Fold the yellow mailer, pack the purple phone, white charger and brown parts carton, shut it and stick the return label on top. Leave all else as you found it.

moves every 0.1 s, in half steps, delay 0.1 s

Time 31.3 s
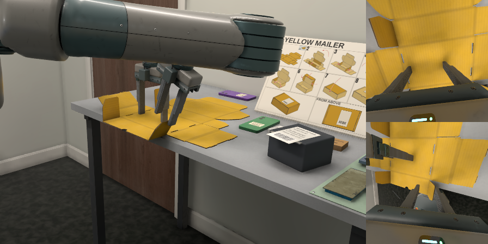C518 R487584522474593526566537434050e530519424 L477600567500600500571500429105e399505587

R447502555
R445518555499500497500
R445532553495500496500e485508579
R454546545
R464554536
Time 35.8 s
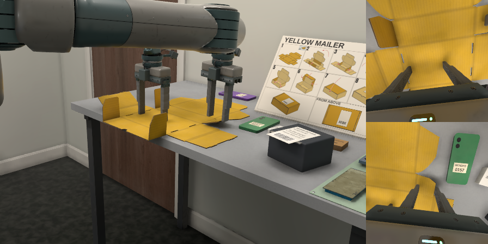C518 R530593552497600504571505429052e517516466 L477600567500600500571500429105e399505587

R495488502516500516500
R510518489521498520500
R517540483521498520500
R514544486519500519500
R503532497512500513500
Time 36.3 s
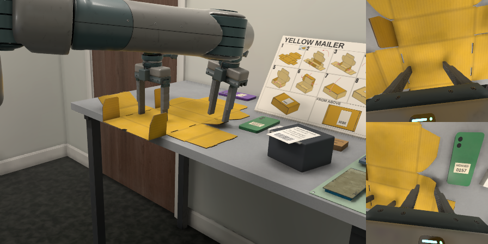C518 R531595551485598516570522432050e521521458 L477600567500600500571500429105e399505587

R494516506
R488490511508500507500
R488470509511500510500
R487454512514500514500
R481448517514500515500
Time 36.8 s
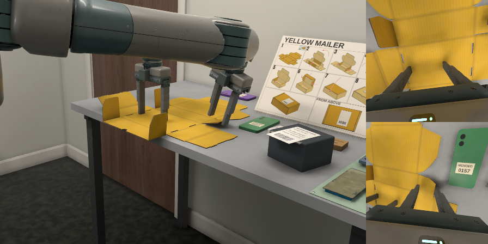C518 R530593552478595523567532433051e522523455 L477600567500600500571500429105e399505587

R472448526
R465452534
R455462543
R451474548
R448488552
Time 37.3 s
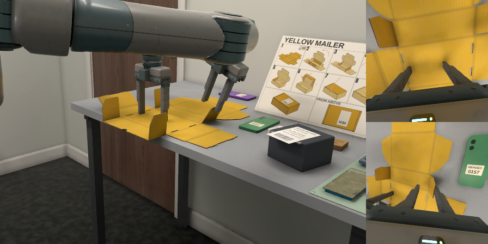C518 R523584559474593526566537435050e521520458 L477600567500600500571500429105e399505587

R447502553
R445518553499500497500
R448534552496500494500
R454546545
R464554536
